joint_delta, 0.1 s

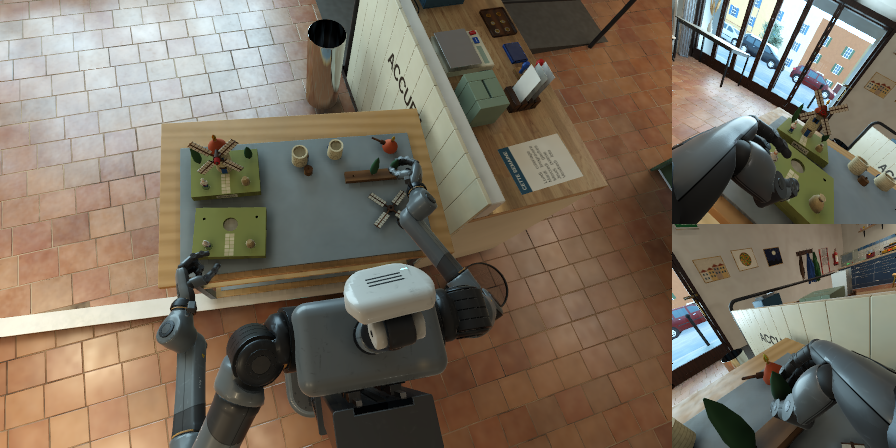R joints -3 38 -22 105 -14 -37 123, 613 -276 85, 65 50 -57, 62 -79 0, 21, tips 17 28 123, 25 65 124, 6 66 124, -13 40 63. L joints -66 38 12 128 -28 15 137, 329 359 141, 57 -70 -43, -77 -64 1, 16, tips 17 -23 123, 26 -69 125, 6 -44 74, -13 -40 66. Torso joints 745. Base. Camera 32 136 1184, 33 -14 -93, -15 -98 10

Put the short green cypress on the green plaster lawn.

R501506501511511490495485t501515496i499493498m500493497r500500498 Lt500501500i500500500m500500500r500500500 B500500500
